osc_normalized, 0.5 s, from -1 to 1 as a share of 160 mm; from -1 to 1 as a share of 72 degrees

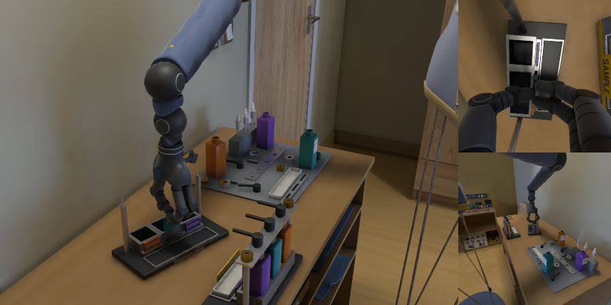R 786 -101 95, 2 -3 -100, -66 75 -4, 0, tips 0 -11 158, 15 9 160, -15 9 160. Base. Camera 705 1090 841, -5 -90 -43, -100 5 1

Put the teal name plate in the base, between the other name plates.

[-0.005, -0.012, -0.151, 0.001, 0.000, -0.007, 1.00, 0.000, 0.000, 0.000, 0.000, 0.000, 0.000, 0.000, 0.000, 0.000, 0.000, 0.000, 0.000]
